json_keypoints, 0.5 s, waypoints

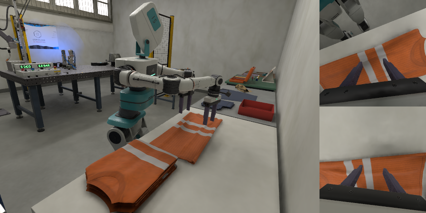R 562 -75 926, -1 0 -100, -45 -89 0, 78. L 385 55 925, 0 1 -100, 46 89 1, 78. Base. Camera 543 -1084 1349, -28 90 -34, 95 31 5
{"right": {"points": [563.0, -75.2, 1046.0, 584.5, -30.8, 926.0, 539.7, -118.5, 925.9]}, "left": {"points": [384.9, 54.3, 1045.0, 407.8, 99.0, 925.4, 362.9, 11.4, 924.6]}, "base": [0.0, 0.0, 0.000]}

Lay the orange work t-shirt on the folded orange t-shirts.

{"right": {"points": [566.9, -44.4, 1003.0, 579.4, 3.4, 883.1, 553.2, -91.5, 882.9]}, "left": {"points": [358.4, 5.7, 1003.1, 371.4, 53.9, 883.4, 345.9, -41.2, 882.8]}, "base": [0.0, -0.1, 0.000]}
